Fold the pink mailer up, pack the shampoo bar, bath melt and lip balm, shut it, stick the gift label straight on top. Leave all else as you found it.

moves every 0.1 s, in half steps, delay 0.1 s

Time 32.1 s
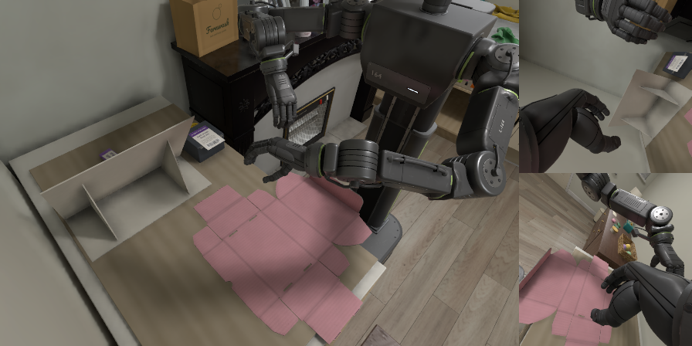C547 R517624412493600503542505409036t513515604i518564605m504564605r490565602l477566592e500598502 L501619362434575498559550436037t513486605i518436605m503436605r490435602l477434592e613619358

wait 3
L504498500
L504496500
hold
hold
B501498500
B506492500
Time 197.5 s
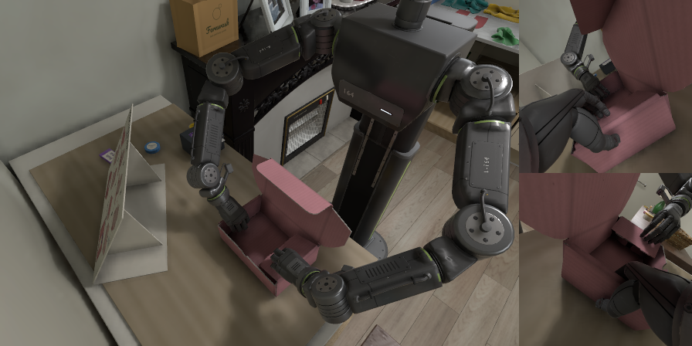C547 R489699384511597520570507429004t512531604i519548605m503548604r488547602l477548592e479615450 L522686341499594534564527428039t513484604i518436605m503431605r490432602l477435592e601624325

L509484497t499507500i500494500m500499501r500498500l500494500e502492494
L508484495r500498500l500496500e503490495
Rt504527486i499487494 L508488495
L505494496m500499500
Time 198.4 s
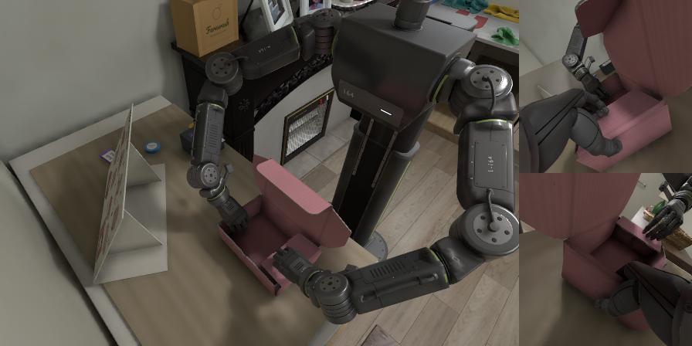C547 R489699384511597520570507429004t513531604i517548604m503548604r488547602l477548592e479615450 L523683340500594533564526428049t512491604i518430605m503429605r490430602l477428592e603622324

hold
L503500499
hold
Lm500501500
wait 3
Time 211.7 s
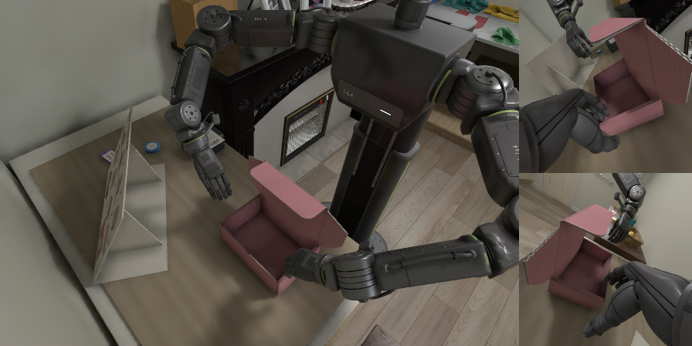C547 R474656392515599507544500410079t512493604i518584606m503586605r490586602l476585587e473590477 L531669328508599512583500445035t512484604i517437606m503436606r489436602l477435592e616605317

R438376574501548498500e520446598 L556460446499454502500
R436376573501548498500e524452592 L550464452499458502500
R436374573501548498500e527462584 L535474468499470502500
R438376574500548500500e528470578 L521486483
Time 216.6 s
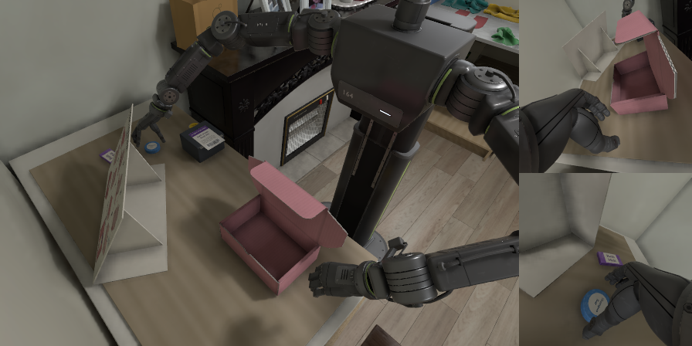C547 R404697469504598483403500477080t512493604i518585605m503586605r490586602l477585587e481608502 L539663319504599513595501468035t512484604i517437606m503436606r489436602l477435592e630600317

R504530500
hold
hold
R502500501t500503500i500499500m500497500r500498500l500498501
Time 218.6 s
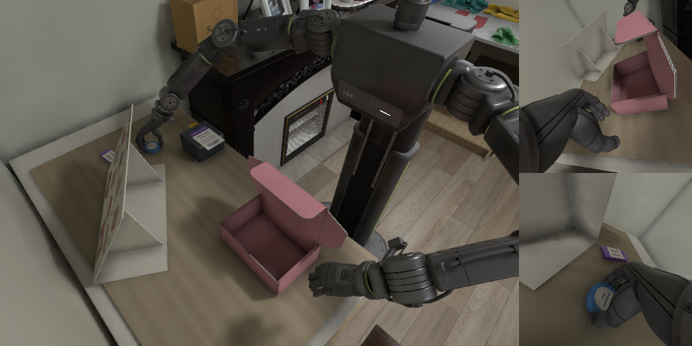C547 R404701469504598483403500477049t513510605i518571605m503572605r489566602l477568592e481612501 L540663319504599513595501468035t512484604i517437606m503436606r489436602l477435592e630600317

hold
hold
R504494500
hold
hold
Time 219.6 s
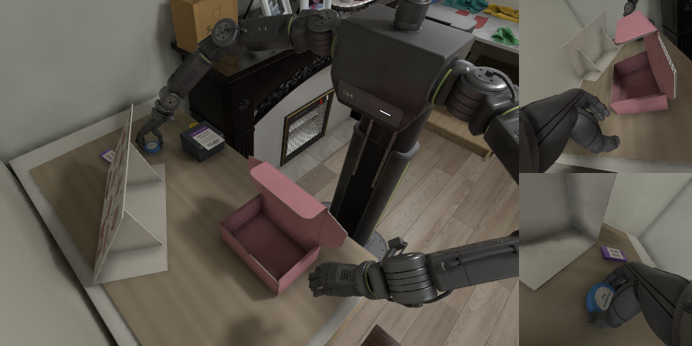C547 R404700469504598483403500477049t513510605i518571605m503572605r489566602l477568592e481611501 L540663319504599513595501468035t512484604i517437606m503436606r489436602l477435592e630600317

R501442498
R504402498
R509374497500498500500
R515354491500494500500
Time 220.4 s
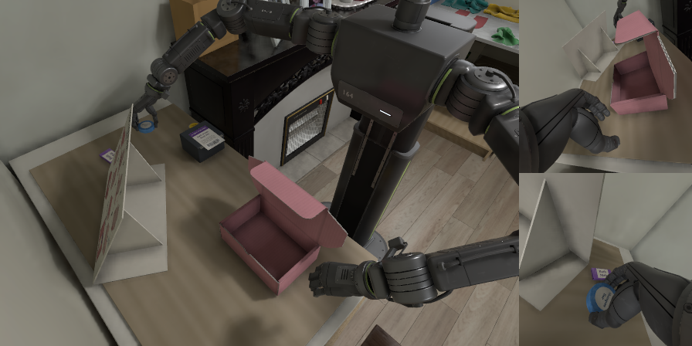C547 R406669466504599483404500473048t513510604i518571605m503572605r489566602l477568592e487596516 L540663319504599513595501468035t512484604i517437606m503436606r489436602l477435592e630600317

R524338477500486500500
R524338477500486500500t498518497i500493500r501498500
R524338477500486500500
R527338477499484497500
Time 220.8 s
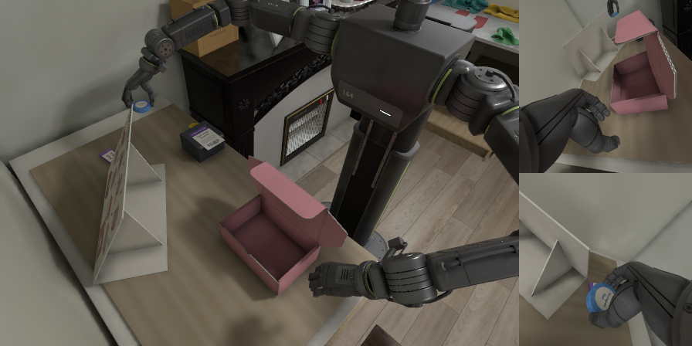C547 R410642462505599484406499466049t512510604i518571605m503572605r490567602l477568592e491594521 L540663319504599513595501468035t512484604i517437606m503436606r489436602l477435592e629600317

R530342472499480497500
R545358456501470498500
R560380436500462500500
R573416424500452500500e489476484
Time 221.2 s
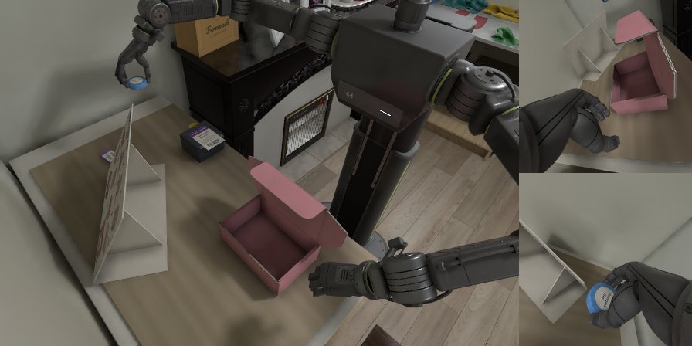C547 R414622458507599485410500457049t511510604i518571605m503572605r490567602l477568592e490591520 L540663319504599513595500468035t512484604i517437606m503436606r489436602l477435592e629600317

R581446415500448500500
R585472409500444500500t501518498i499493500m501491499
R586486408498444499500
R587494406499444497500
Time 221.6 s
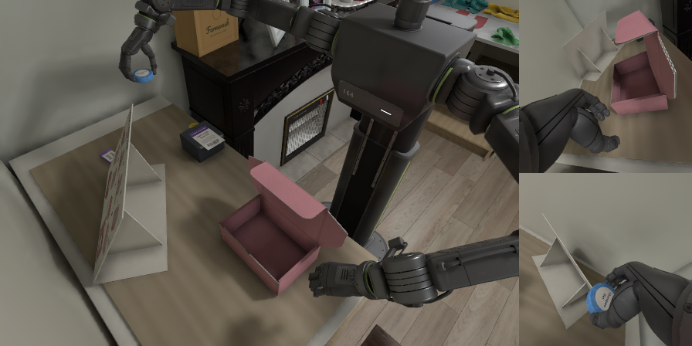C547 R425614445510599487424500435049t512510605i518571605m503572605r490567602l477568592e489588518 L540663319504599513595501468035t512484604i517437606m503436606r489436602l477435592e629600317

R587496406499444497500
R587500406499442497500
R587504406498442499500e477480461
R587514406498442499500
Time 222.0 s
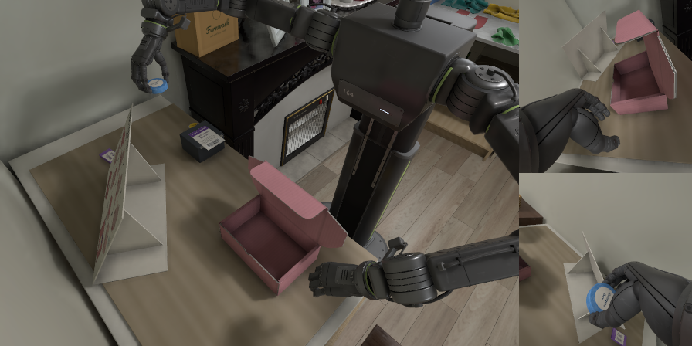C547 R438614431514599491446500416049t512510605i518571606m503572605r490567602l477568592e486587514 L540663319504599513595500468035t512484604i517437606m503436606r489436602l477435592e629600317

R589526407498444499500
R589546407500444500500
R589564407498444499500
R586582408498444499500
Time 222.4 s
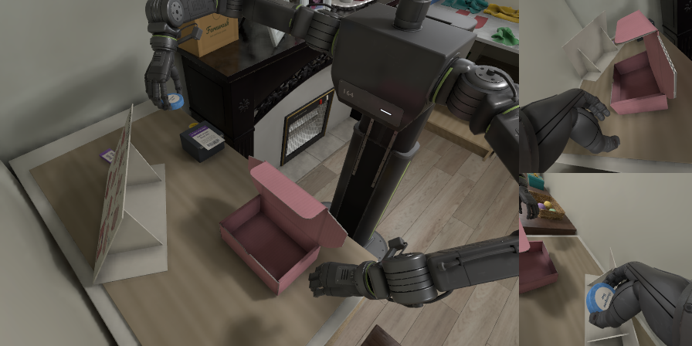C547 R451618417516599496472500404049t512510605i518571606m503572605r490567602l477568592e482585507 L540663319504599513595501468035t512484604i517437606m503436606r489436602l477435592e629600317

R585594409498444499500
R585602409498446499500
R587606409498446499500t502518497r500498500e467524407
R587608409498446499500e469528397
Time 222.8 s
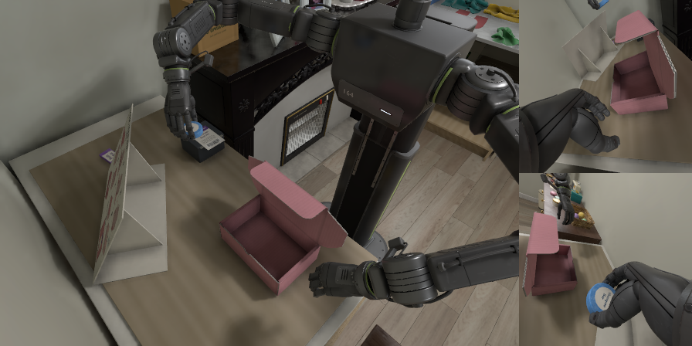C547 R463632404517599501501501400049t512510605i518571606m503572605r490567602l477568592e477587495 L540663319504599513595500468035t512484604i517437606m503436606r489436602l477435592e629600317

R587608409498446499500e473532390
R586608411498446499500
R586608411498446499500
R586608411498446499500
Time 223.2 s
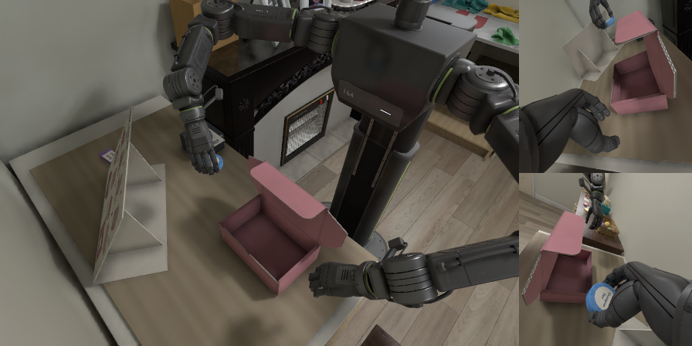C547 R475648390516598506529501404048t514510605i518571606m503572605r490567602l477568592e473593479 L540663319504599513595501468035t512484604i517437606m503436606r489436602l477435592e629600317

R588608412498446499500
R587610413498448499500t499517497r500498500e516570368
R584614418498452499500e527570370
R572622432497462501500
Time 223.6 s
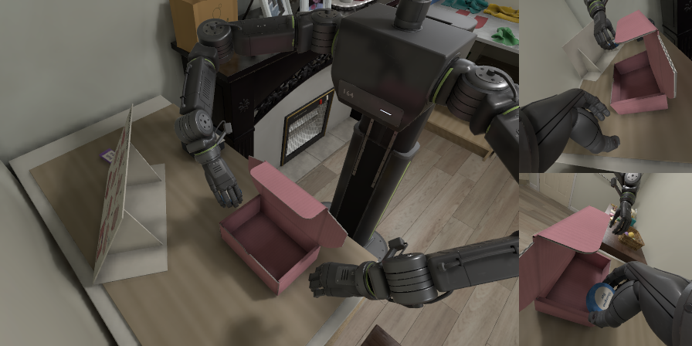C547 R487665377515598510554501416049t514510605i518571606m503572605r490567602l477568592e474603459 L540663319504599513595501468035t512484604i517437606m503436606r489436602l477435592e630600317

R561628449498474499500
R567622462499486497500
R582608469504492493500
R594588473507496490500
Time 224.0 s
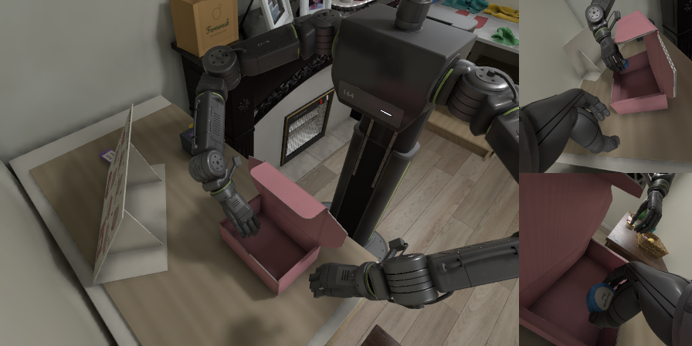C547 R498686368515598513565501424049t513510604i518571606m503572605r489567602l477568592e480614446 L540663319504599513595501468035t512484604i517437606m503436606r489436602l477435592e630600317

R593570474507498490500e541548443
R571560482505500492500
R544554491
R521540497
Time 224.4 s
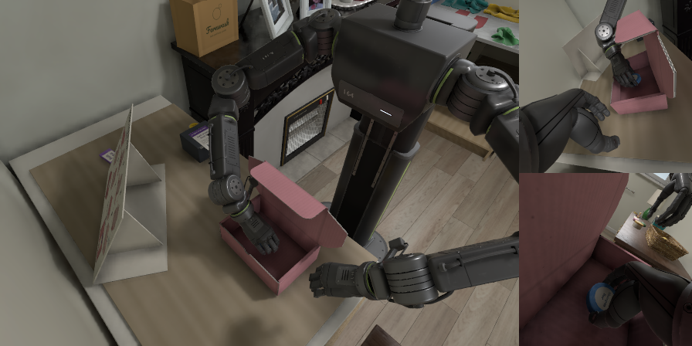C547 R510695365519597517566500425048t513510604i518570606m503572605r489567602l477568592e486621439 L540663319504599513595501468035t512484604i517437606m503436606r489436602l477435592e630600317

hold
hold
hold
R501502503
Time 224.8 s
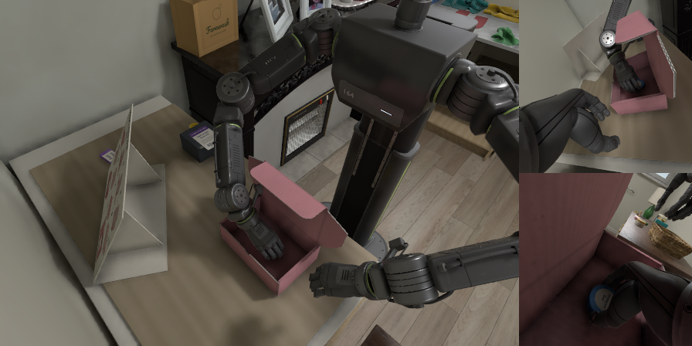C547 R511699364519597517566500425048t513511604i518570606m503572605r489567602l477568592e487623438 L540663319504599513595501468035t512484604i517437606m503436606r489436602l477435592e630600317

Rt498517497r501497500
Rt498513498i500496500m500493499r501498500 L501494503
Rt499505500i500499500m500498500r500499500 L501474503
R501496503t501500500i500501500m500501500r500501500l500501500 L501446503
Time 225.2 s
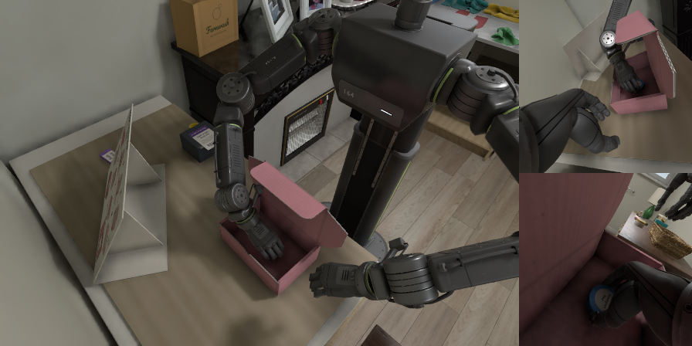C547 R511699364519597517566500425048t513510604i518569606m503572605r490567602l477568592e487623438 L540662319504599513595501468035t512484604i517437606m503436606r489436602l477435592e630599317

R498476503t500499500i500502500m500502500l500502500 L501412503
R488452507499500502500t500499500i500502500m500502500r500502500l500503500 L501386503
R456440517496500507500t500498500i500503500m500502500r500503500l500503500 L501372503
R423436527491500511500t500496500i500503500m500503500r500505500l500504500 L501370506e502452501
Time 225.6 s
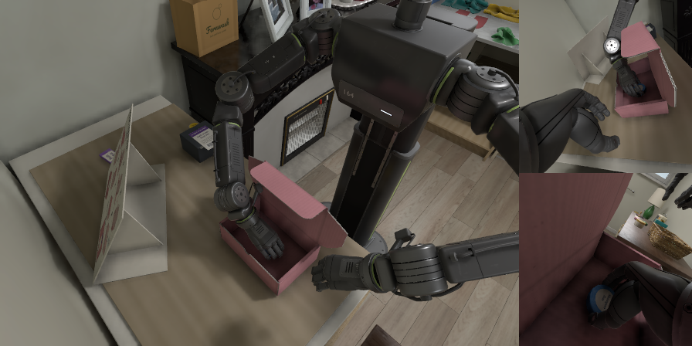C547 R510695364519597517566500425052t513508604i518571606m503574605r490569602l476571592e485620440 L540650319504599513595501468035t512485604i517437606m503436606r489436602l477435592e632595317

R409420530491500511500t500496500m500501500r500506500l500505500e461446549 L500384504
R416400531492502509500t500496500i500502500r500505500l501502500e460432550 L500406504
R432384535493512510500t500495500i500504500m500503500r500506500l501505498 L501438503
R448380540495524511500m500503500
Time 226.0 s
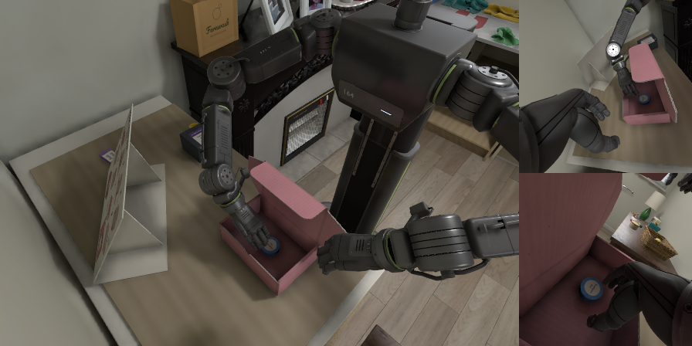C547 R497683368514598512565500424058t513504605i518575606m503575605r489575602l477575592e478611449 L540633319504599513595501468035t512485604i517437606m503436606r489436602l477435592e632589318

R459394545494538513500
R465412547493546515500 L502494504
R469428549491550513500
R471438548491550513500l499503499
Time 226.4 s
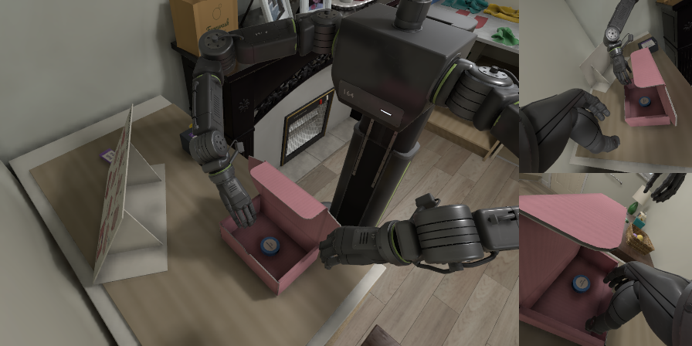C547 R490668374508599507550502413065t513501605i518578606m503578605r489579602l478576591e473598463 L540630319504599513595501468035t512485604i517437606m503436606r489436602l477435592e632588318

R472444546491548513500e495434571
R475448543492544512500e500438559
R485462531495532508500
R492478519
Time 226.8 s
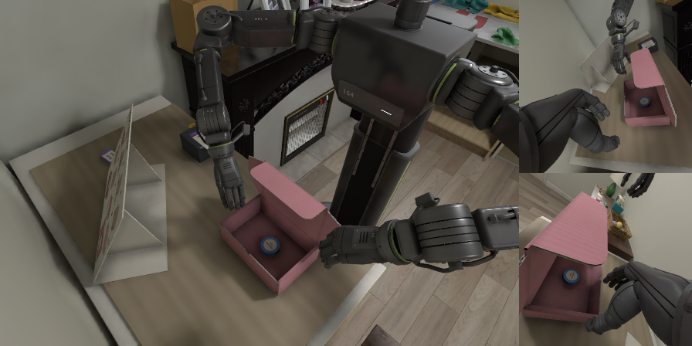C547 R485659381501600501526501404065t513501605i518578606m503578605r489579602l477579590e473589473 L540630319504599513595501468035t512485604i517437606m503436606r489436602l477435592e632588318

hold
hold
hold
hold
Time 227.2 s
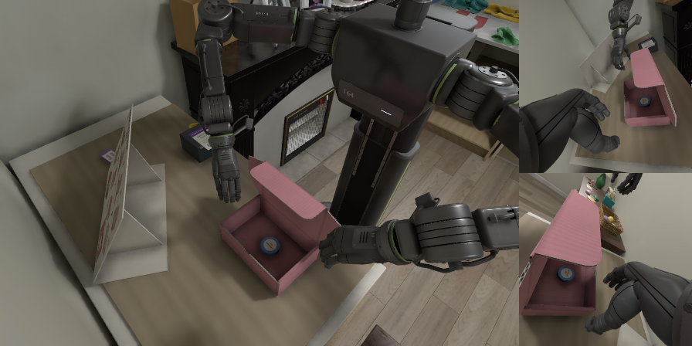C547 R485657382500600500521500402065t513501605i518578606m503578605r489579602l477579590e473587474 L540630319504599513595501468035t512485604i517437606m503436606r489436602l477435592e632588318

hold
hold
L501498503
R501500503
hold
L501498503
R502500504
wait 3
B500497500
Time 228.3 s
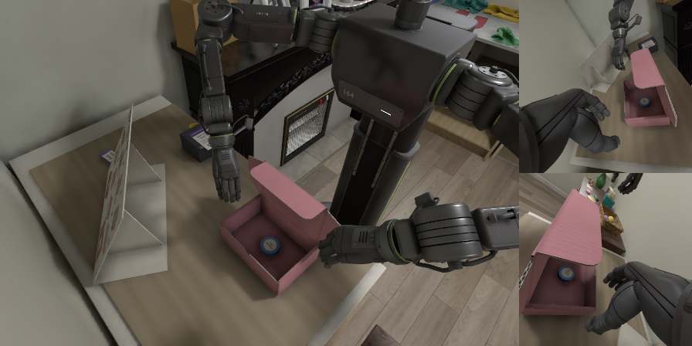C547 R485658383500600500521500402065t513501605i518578606m503578605r489579602l477579590e473588475 L540630319504599513595501468035t512485604i517437606m503436606r489436602l477435592e632588318

B500488500
B500475501
B500462501
B500451502
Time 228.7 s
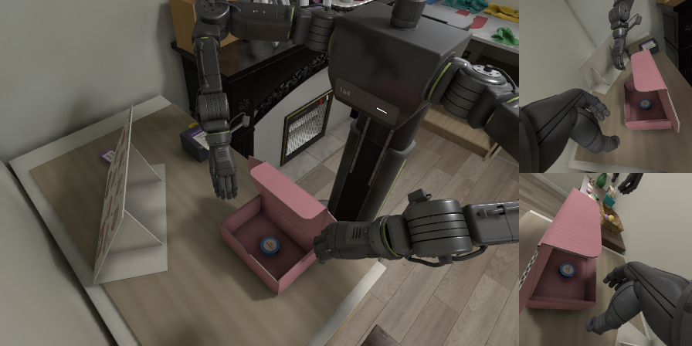C547 R479658388500600501521501402065t513501605i518578606m503578605r489579602l477579590e467588482 L535631325503599514595501468035t512485604i517437606m503436606r489436602l477435592e626588324

B499443502
B499438502
B500437502
B500439502
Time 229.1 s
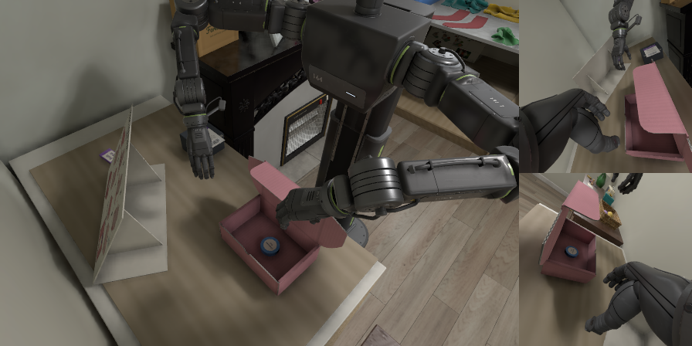C547 R460658410500600500522500402065t513501605i518578606m503578605r489579602l477579590e450588499 L516630347504599513595501469035t512485604i517437606m503436606r489436602l477435592e610588343

B500444502
B500451501
B500461501
B499474501
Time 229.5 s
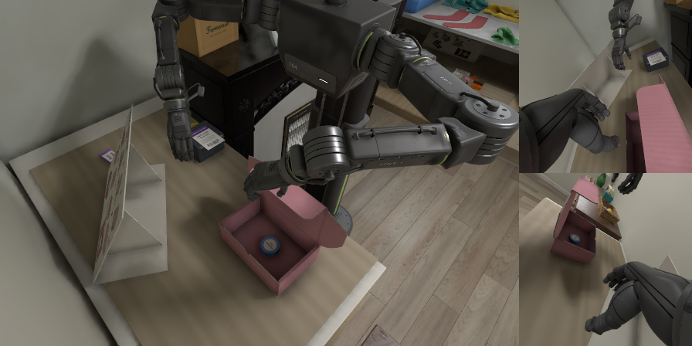C547 R448658423501600500522500403065t513501605i518578606m503578605r489579602l477579590e436588514 L504630360504599513595500469035t512485604i517437606m503436606r489436602l477435592e597588359

B499488501
hold
hold
L503500499
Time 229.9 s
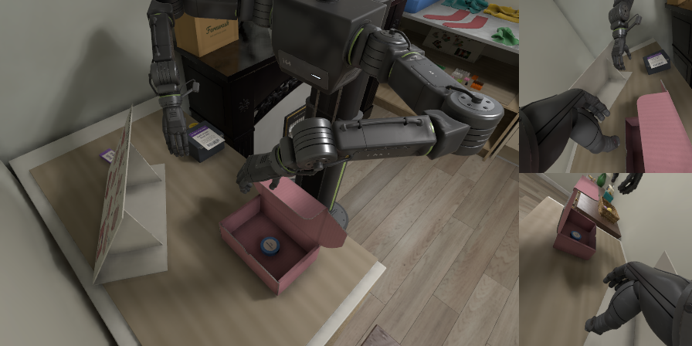C547 R447658424500600500523500403065t513501605i518578606m503578605r489579602l477579590e434588516 L503630361503599514595501469035t512485604i517437606m503436606r489436602l477435592e596588361

hold
hold
hold
hold
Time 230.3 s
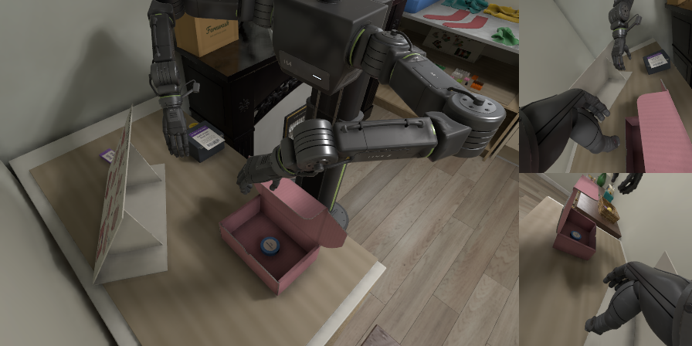C547 R447658424500600500523500403065t513501605i518578606m503578605r489579602l477579590e434588516 L502630362504599513595500469035t512485604i517437606m503436606r489436602l477435592e595588361

R503498499
hold
hold
hold
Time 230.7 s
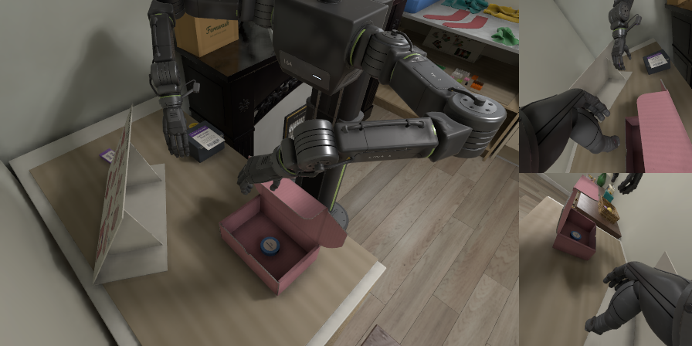C547 R447658424500600500523500403065t513501605i518578606m503578605r489579602l477579590e434588516 L503630361504599513595501469035t512485604i517437606m503436606r489436602l477435592e595588361

R487474508501508498500
R471446515502516497500
R453412522506524494500
R441390529507530493500
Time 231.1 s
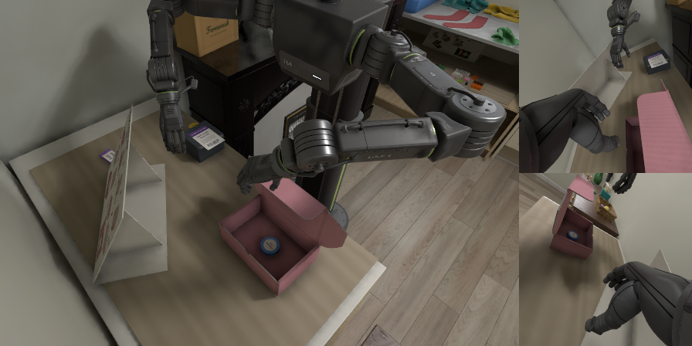C547 R443652425502600501516501401065t513501605i518578606m503578605r489579602l477579590e434585519 L503630361504599513595501469035t512485604i517437606m503436606r489436602l477435592e595588361

R433376530508534491500e510454540
R429370533508536491500e512452536
R426368533508538491500e513450528
R422372535507538493500
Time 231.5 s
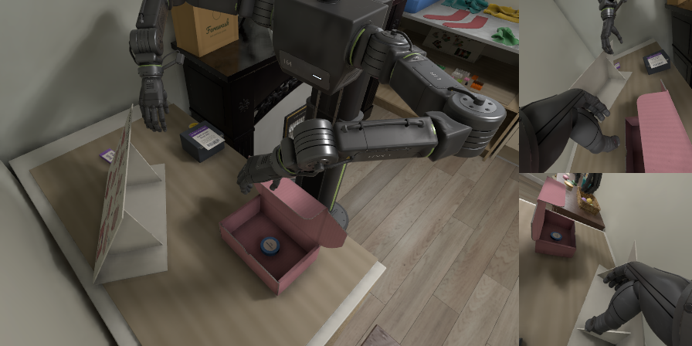C547 R431630431507600505496505400065t513501605i518578606m503578605r489579602l477579590e436579525 L503630361504599513595501469035t512485604i517437606m503436606r489436602l477435592e595588361

R411384538506538494500
R398400544506538499500
R381430547505538503500
R369458551503536507500e504488505
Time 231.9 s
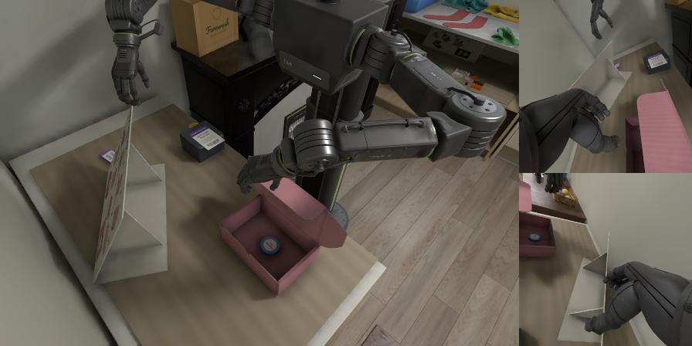C547 R418617436510599506478508403065t513501605i518578606m503578605r489579602l477579590e438574528 L503630361504599513595501469035t512485604i517437606m503436606r489436602l477435592e595588361

R362482551502534511500
R359500552501532513500
R358510554503532514500
R361522553502532516500
